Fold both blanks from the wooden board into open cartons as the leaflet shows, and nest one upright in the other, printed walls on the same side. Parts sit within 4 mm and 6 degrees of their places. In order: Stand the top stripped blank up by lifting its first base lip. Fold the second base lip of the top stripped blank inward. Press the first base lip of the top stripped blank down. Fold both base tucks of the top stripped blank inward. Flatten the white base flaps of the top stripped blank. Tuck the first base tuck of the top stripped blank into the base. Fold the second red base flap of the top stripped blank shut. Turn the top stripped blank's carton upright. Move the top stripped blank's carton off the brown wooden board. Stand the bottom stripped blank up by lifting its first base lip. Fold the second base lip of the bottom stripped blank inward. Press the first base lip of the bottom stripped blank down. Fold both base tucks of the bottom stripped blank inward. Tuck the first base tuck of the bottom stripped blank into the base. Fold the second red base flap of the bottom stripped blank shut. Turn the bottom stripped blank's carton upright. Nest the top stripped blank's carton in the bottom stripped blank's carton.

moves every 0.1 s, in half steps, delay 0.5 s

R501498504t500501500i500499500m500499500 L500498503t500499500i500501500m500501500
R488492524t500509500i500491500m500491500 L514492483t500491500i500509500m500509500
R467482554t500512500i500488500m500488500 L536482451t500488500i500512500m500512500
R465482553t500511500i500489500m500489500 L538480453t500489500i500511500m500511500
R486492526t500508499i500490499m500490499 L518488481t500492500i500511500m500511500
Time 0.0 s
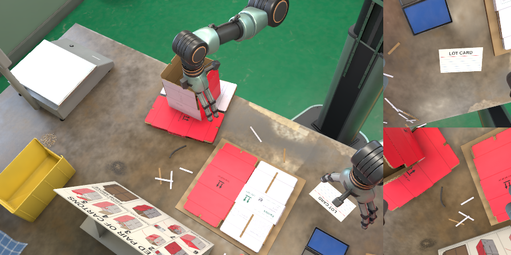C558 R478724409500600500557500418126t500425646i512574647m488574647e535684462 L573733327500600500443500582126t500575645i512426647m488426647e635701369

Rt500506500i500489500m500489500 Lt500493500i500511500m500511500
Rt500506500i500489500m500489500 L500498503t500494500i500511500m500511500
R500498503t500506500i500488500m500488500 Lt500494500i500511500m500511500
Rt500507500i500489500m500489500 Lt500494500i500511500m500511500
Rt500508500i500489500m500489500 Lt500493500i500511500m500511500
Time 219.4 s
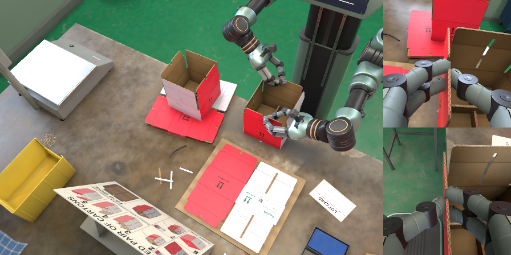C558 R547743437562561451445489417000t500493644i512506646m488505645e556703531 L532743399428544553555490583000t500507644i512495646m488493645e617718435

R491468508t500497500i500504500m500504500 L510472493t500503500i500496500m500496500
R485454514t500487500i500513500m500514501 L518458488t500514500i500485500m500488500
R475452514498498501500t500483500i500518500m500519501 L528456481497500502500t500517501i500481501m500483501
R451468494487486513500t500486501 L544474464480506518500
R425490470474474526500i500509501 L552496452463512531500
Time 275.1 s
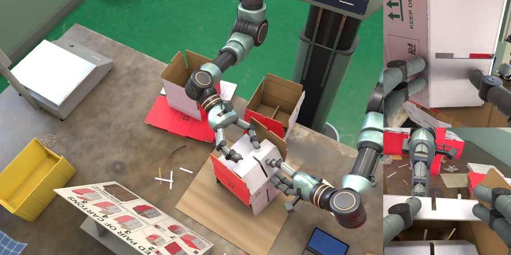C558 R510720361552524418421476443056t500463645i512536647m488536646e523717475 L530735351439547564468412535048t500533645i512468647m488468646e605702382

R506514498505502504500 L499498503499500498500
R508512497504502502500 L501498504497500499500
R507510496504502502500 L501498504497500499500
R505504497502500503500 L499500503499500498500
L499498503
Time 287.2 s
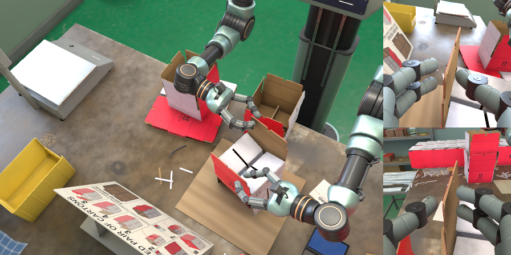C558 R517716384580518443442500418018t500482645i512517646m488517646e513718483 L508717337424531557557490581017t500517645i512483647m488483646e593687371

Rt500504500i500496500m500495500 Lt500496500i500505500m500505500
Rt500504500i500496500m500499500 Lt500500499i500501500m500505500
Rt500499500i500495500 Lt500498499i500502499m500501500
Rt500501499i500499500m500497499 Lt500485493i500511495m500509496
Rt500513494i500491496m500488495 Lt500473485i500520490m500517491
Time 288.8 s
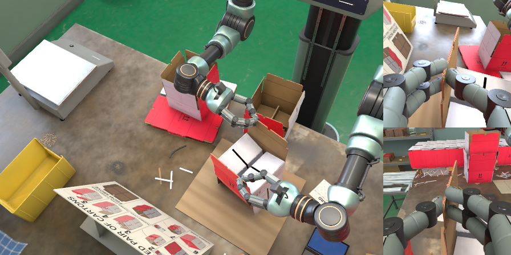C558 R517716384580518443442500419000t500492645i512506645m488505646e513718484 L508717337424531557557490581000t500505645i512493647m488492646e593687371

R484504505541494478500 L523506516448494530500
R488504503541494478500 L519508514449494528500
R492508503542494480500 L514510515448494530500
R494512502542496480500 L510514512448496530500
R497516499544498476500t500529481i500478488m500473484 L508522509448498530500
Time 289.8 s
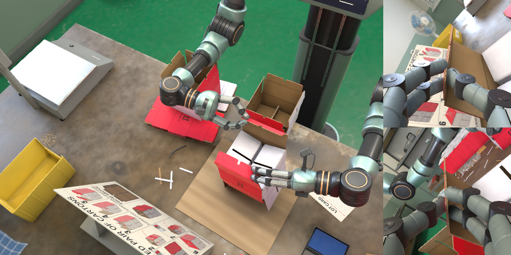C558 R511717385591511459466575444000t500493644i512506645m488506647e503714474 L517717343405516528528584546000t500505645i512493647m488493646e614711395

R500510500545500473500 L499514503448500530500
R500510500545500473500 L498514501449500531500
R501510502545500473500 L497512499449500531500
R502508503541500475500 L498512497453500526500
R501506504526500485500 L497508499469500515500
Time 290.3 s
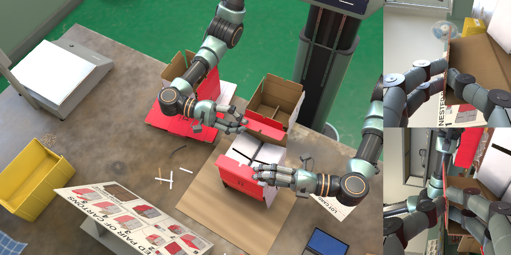C558 R510722384593503463490598483000t500493644i512506646m488505646e502712470 L517722344403499523499600499000t500505645i512493646m488492646e615713398

hold
hold
L503496498
R502498506498500501500 L503496498503500498500
R498494501485500510500 L506490501522500486500
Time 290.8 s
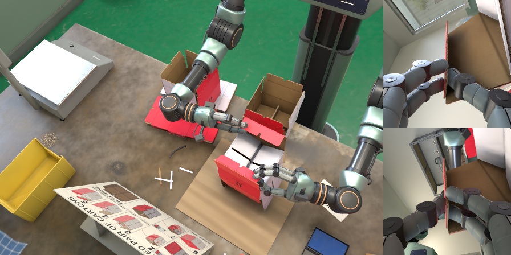C558 R510724384593495462515595525000t500493644i512506646m488505647e502712469 L517726343405483528471584454000t500505645i512493646m488492646e610710392

R496490498467498519500 L508484509545500473500
R495486496459498525500t500527483i500478488m500476485 L510480515555498467500
R497486495459500525500t500525485i500480489m500478487 L509480513555498467500
R496486493459500525500 L508482512556500468500
R496488493459500525500t500526484i500479488m500477486 L505482508556500468500i500527485m500525485
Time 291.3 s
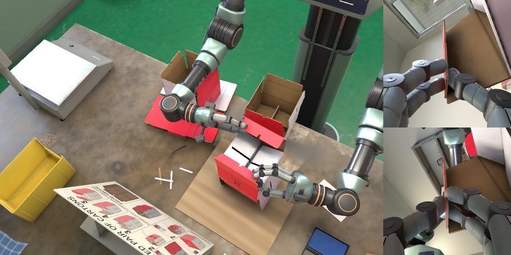C558 R510725384592495462517594528000t500493644i512506646m488505647e502712469 L517726344406482528470582451000t500506645i512493646m488493646e610709392

R497488495458500523500 L504484507556500465500
R498488497461500521500 L504484507553500468500
R499492498475500514500t500527483i500478487m500476485 L503490505535500480500
Rt500528483i500477487m500475485
Rt500528482i500477486
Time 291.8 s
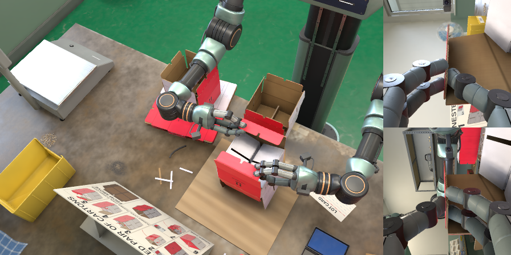C558 R509722382593502463495600494000t500493644i512506646m488505646e501711468 L519723346403499523498600496000t500506645i512493646m488493646e617714400

Ri500476486
Rt500522487i500482490m500480489 Lt500477486i500521490m500519490
Rt500508496i500493497m500493497 Lt500492496i500507497m500507497
Rt500499500i500501500m500501500 Lt500501500i500499500m500499500
Rt500498500i500502500m500502500 Lt500502500i500498500m500498500
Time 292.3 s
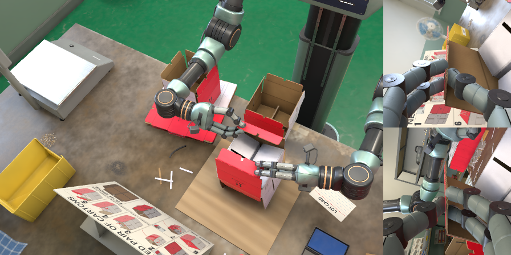C558 R508720381592507462480593468000t500493644i512506646m488505646e500711467 L519720347404512525520593532000t500506645i512493646m488493646e618714400

Rt500497500i500503500m500503500 Lt500503500i500497500m500497500
Rt500497500i500504500m500504500 Lt500503500i500496500m500497500
Rt500488500i500511500m500513499 Lt500512500i500489500m500488500
Rt500490501m500512500 Li500491500m500491500
Rt500494500m500509500 Lm500494500
Rt500498500 Lt500504500
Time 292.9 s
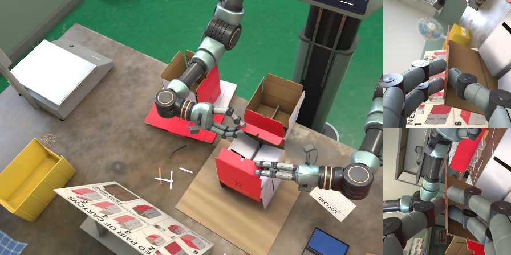C558 R508720381592506462481593468000t500490645i512508646m488507647e500711467 L519720347404511525519593532000t500508645i512491647m488490646e618714400

hold
hold
hold
R488496508 L516496499
R474496515 L533494495
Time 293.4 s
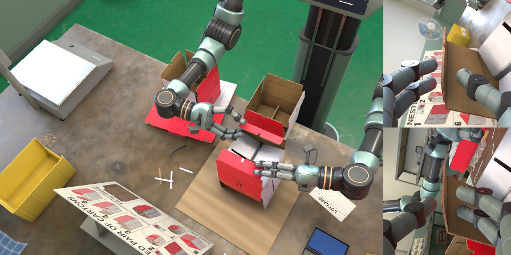C558 R508720381592506462481593468022t500479645i512519646m488519646e500711467 L519720347404512525519593532022t500519645i512481647m488481646e618714400

R460496519 L544494490
R458494520 L546492489
R473496513 L530494495
R492498505 L510496501
hold
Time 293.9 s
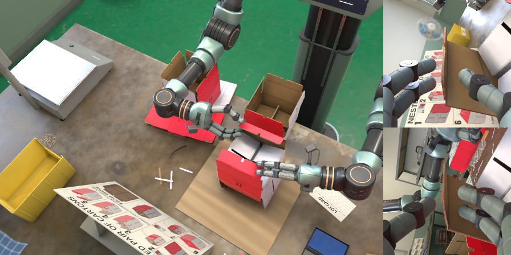C558 R506720382592506462481593468024t500479645i512520646m488520647e500710468 L521720346404512525520593532024t500521645i512480647m488480646e619714400

L501498502
hold
hold
L501500502
hold
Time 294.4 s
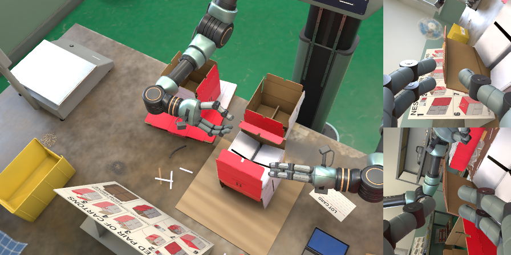C558 R499720385592506462481593468024t500479645i512520646m488520647e494708469 L529719344404512525519593532024t500521645i512480647m488480646e626714398

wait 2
R498504482504504502500t500493500i500507500m500507500 L509488496511498495500t500508500i500492500m500491500
R494510461508508504500 L515478490523498487500t500517500i500483500m500483500
R489508457509508503500 L513478487526498485500t500523500i500476500m500476500
R485502462511508502500 L507480486529496486500t500526500i500473500m500473500
R480496470511510505500 L501484487529496486500t500526500i500474500m500474500
R475494476511508505500 L495484489526496485500i500482499
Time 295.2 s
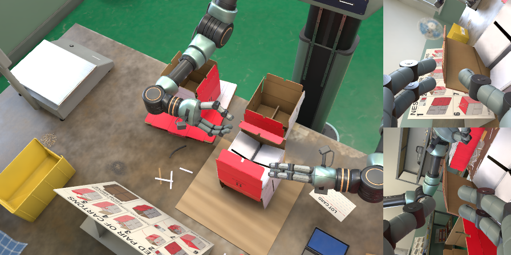C558 R499720385592506462481593468024t500479645i512520646m488520647e494708469 L529719344404512525519593532024t500521645i512480647m488480646e626714398

R472490480511508505500 L489486490528494484500
R472488480511508505500 L485488491528494484500
R472490480511508505500 L483490492526494485500
R472492480509506506500 L482488495526492485500
R476492478508506504500 L479488497526492485500m500499500
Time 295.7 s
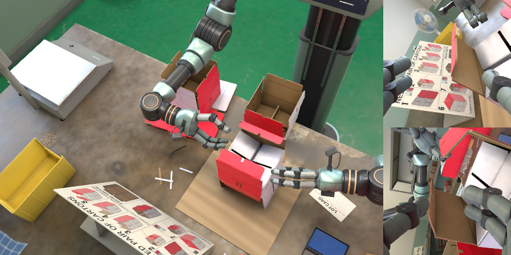C558 R495722374589513456476595478038t500472645i512526646m488527647e492704462 L531715340405518526529579554086t500552646i512449648m488449647e627712394

R479496475511506505500 L474488500526492485500
R482500473511506505500 L472490501528492484500
R487504473509506506500 L472490501526492485500
R497510471509506506500 L473492503526490485500
R505514468509506506500 L472494504526490485500
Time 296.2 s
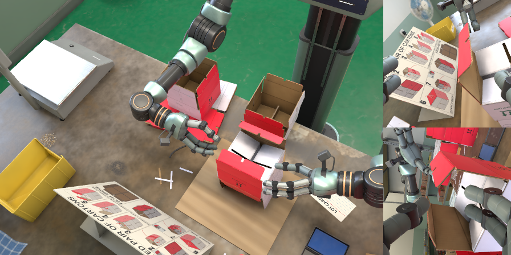C558 R487720367585521452470595489038t500472645i512527646m488527647e487699457 L527712338407525526536557574104t500562646i512440646m488440647e622710390

R514522467508504509500 L472498501523490485500
R522526469508504509500 L473500499523490485500
R531526470507504507500 L474504498521490488500
R536526474506502506500 L479508497518492491500
R539524479506502506500 L482510495517492489500
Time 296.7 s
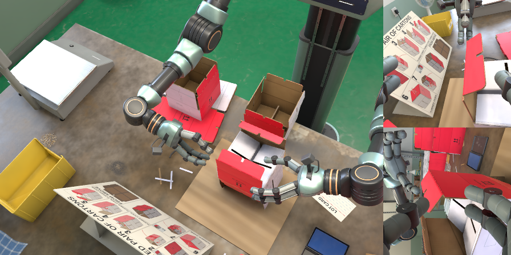C558 R482721359582529450466594499038t500472645i512527646m488527647e485692450 L519710337409531526535530588105t500562646i512440646m488440647e614708389

R541524483505504504500 L484512494515494490500
R545526485505502504500 L486514493512494492500
R542522487503502505500 L489516490510494493500
R527512494 L494508494507496496500
R510502501
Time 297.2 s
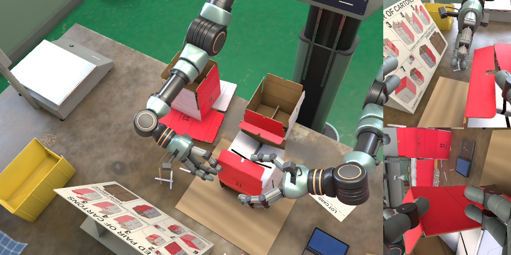C558 R488729350578538450460592507038t500472645i512527646m488527647e488688442 L511711336411537525529506595105t500562646i512440646m488440647e606706388

hold
hold
hold
L501498502
R502496503500498500500 L504502502500498500500
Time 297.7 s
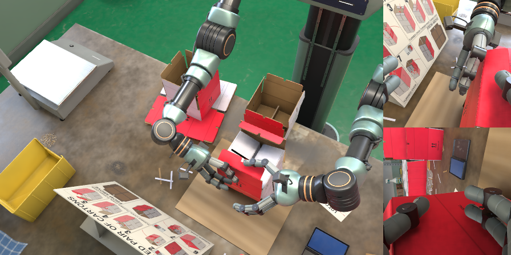C558 R498736345576542450457590511038t500472645i512527646m488527647e495691441 L508715334412541525525493597105t500562646i512440646m488440647e602703386

R505498504500494500500 L507510507500494500500
R508496504497492502500 L512514514500494500500
R513492506488490508500 L513508520
R518490505482488512500 L515506523
R518490505480488513500 L516506525
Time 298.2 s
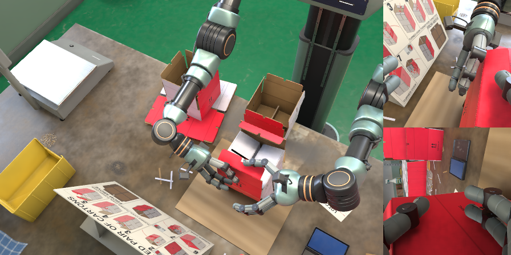C558 R498736345576542450457590511038t500472645i512527646m488527647e495691440 L507715334412541525524493597105t500562646i512440646m488440647e602703386

R518492505479490512500 L514508525
R517494503479490512500 L513510523
R517494503479488512500 L513512523
R517494503480488513500 L513514523
R518496505480488513500 L513516520
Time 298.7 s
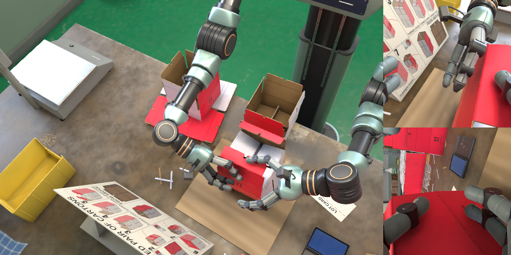C558 R501735346577543453451587499038t500472645i512527646m488527647e495690439 L511719338412541522521493597105t500562646i512440646m488440647e605707391

R517498508477488513500 L512516518
R513498508477488513500 L512516518
R511500510477488513500 L509518518
R509500511482490512500 L508516516
R507502510485492510500 L506506513
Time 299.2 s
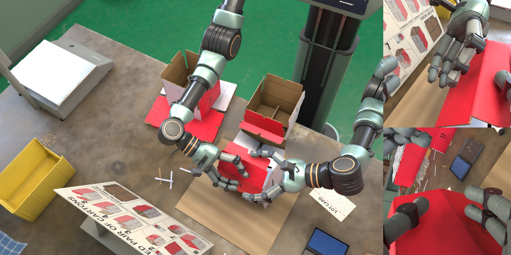C558 R505734346577543453442578476038t500472645i512527646m488527647e499694441 L514722344412541522521493597105t500562646i512440646m488440647e608711396

R505502508486492507500 L507500514
R504500507489494505500 L509500518
R504500507493496504500 L512504521
R504500507495498503500t500500501 L514508522
R503500505497498502500 L512512518
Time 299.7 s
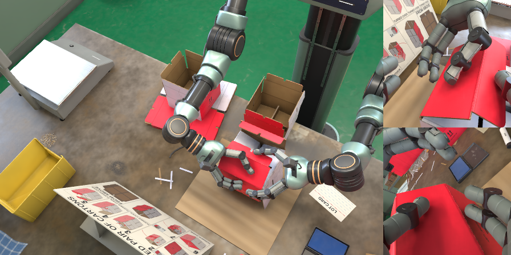C558 R508734348577543453438564456038t500472645i512527646m488527647e502697443 L516727348412541522521493597105t500562646i512440646m488440647e611713401

L508514512
L502512506
hold
hold
L501498502
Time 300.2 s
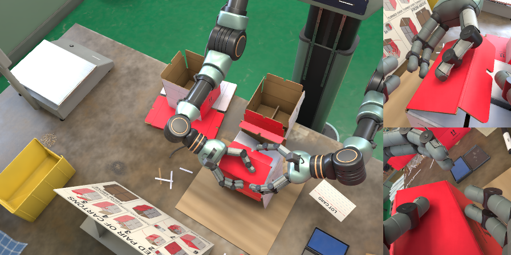C558 R509735349577542453437558448038t500472645i512527646m488527647e503699445 L519729352412541522521493597105t500562646i512440646m488440647e614715405

R502496503498500501500
hold
hold
L503500501498498501500
L504504499
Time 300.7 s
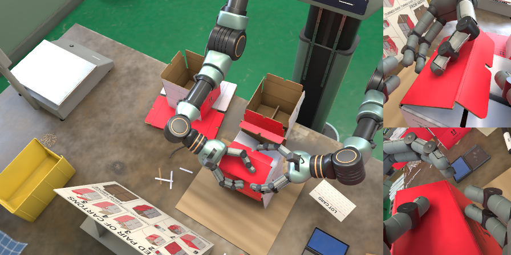C558 R509735349578542453437558448038t500472646i512527646m488527647e503699445 L520731353412541522521493597105t500562646i512440646m488440647e615716407

Rt500500499 L502508499
L500508500
L499508498
L499508498
L498506497
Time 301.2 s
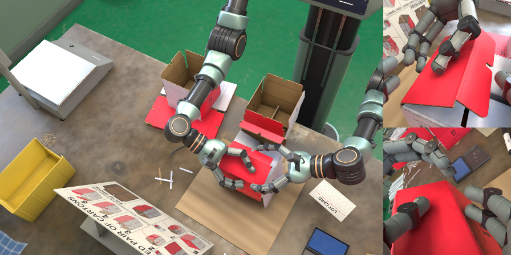C558 R509735349577542453437557448038t500472646i512527646m488527647e503699445 L520732353411541521521494598105t500562646i512440646m488440647e615716407

L498506497t500499500
Rt500500501 L498506497
L498506497
hold
Rt500499500 L498500501
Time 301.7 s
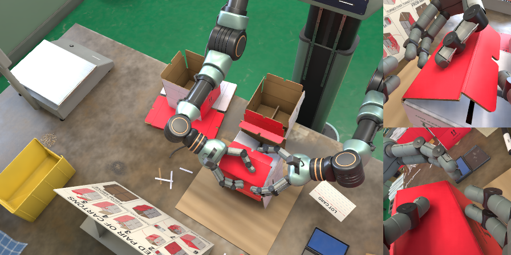C558 R509735349577542453437557448038t500472645i512527646m488527647e503699445 L520734352411541521521494598105t500562646i512440646m488440647e615716406

hold
hold
L507498510
L512496518t500499500
L512488518
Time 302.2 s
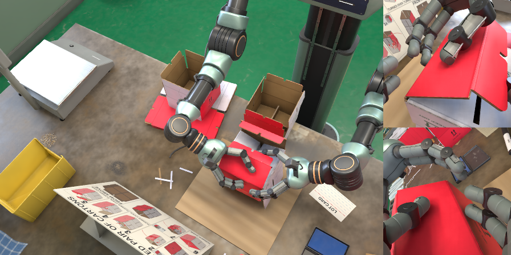C558 R509735349577542453437557448038t500472646i512527646m488527647e503699445 L519736351411541521521494598105t500562646i512440646m488440647e615715405

L507478514
L503472508
L500472500
L496482493
L495494492
L497502495
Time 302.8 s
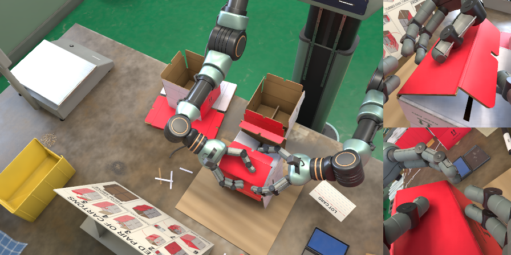C558 R509735349577542453437557448039t500472645i512527646m488527647e503699445 L520735353411541521520494598104t500561646i512440646m488440647e616716408

L499508498
L499508498
L499508498
L498508497
L498508497
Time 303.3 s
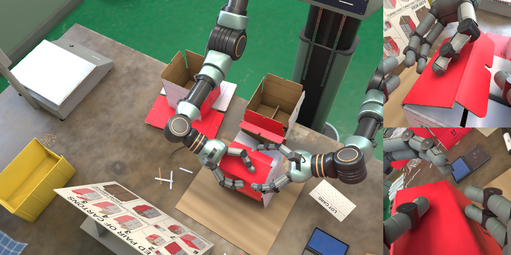C558 R509735349577542453437557448039t500472645i512527646m488527647e503699445 L520730353411541521521494598104t500561646i512440646m488440647e615716407

Rm500499500 L498508497
L498506497
L499502498
hold
hold
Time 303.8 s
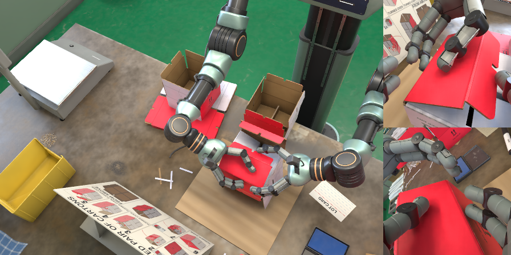C558 R509735349577542453437557448039t500472646i512527646m488528647e503699445 L519733351411541521521494598105t500562645i512440646m488440647e615715406

hold
R502500503493496504500
R503500505488494508500 L501498504
R504500507488494508500m500499500 L504494509
R503500505490494507500 L510492515
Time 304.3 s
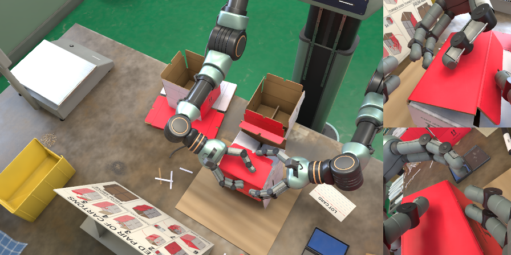C558 R509735349577542453437557447039t500472646i512527646m488527647e503699445 L519735350411541521521494598105t500562645i512440646m488440647e614715405

R502498503492496503500 L511494517
L510500515
R501498502500500500500 L505504511
L501506504
hold
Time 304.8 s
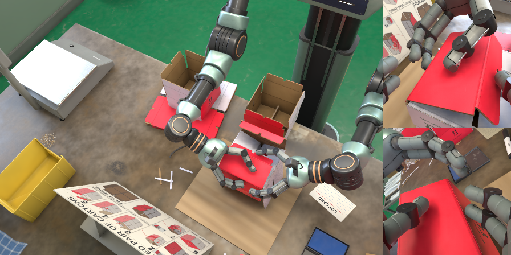C558 R509736349577543453436551442039t500472646i512527646m488527647e504700445 L519734351411541521521494598105t500562645i512440646m488440647e614715405

L501500502
hold
hold
R503498505 L500500500
L498502497502500499500
